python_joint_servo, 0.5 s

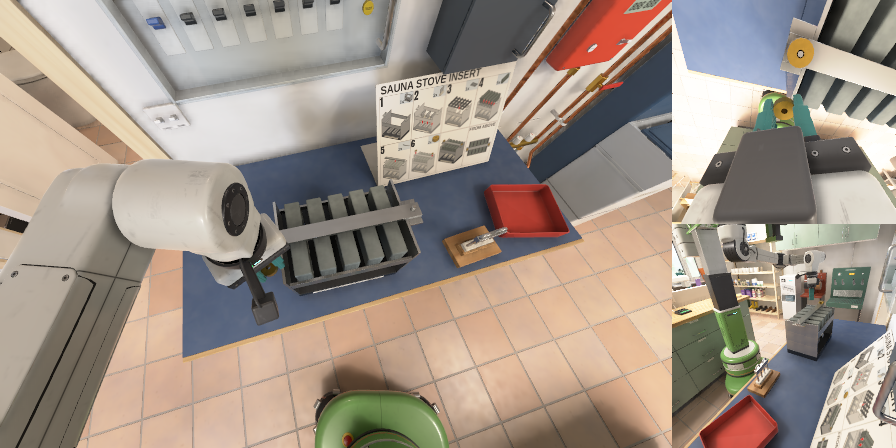R joints -107 79 93 109 -79 -91 -44, 590 318 257, 0 0 -100, 66 -75 0, 27. Torso joints 531. Camera 502 197 649, 41 1 -91, 3 -100 0
arm.servo_j([-1.860, 1.387, 1.615, 1.903, -1.379, -1.588, -0.761])
arm.gripper.move(0.027)
torso.move(0.531)

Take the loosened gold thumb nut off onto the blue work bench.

arm.servo_j([-1.941, 1.309, 1.763, 1.681, -1.280, -1.419, -0.105])
arm.gripper.move(0.019)
